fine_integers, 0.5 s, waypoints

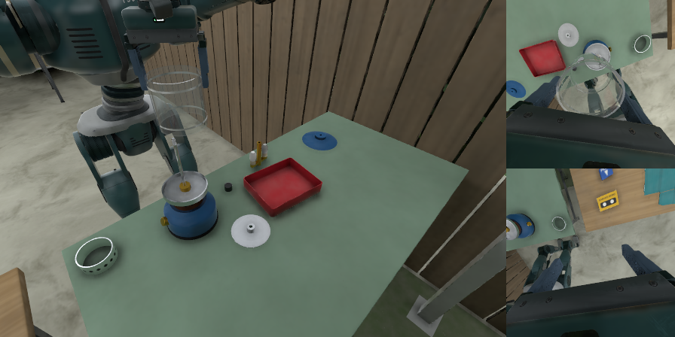R 323 -447 453, 0 0 -100, 0 -100 0, 110. L 404 15 391, 1 0 -100, -57 -82 0, 104. Base. Camera 858 -179 570, -58 50 -65, 65 76 0
32269,-44658,45269,-31405,-13,5,11000,40441,1495,39085,29953,-9465,123,10373,0,0,0

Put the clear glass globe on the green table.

32251,-44621,45336,-31418,-6,-2,11000,38148,20811,34231,29959,-9444,79,9900,3,3,0
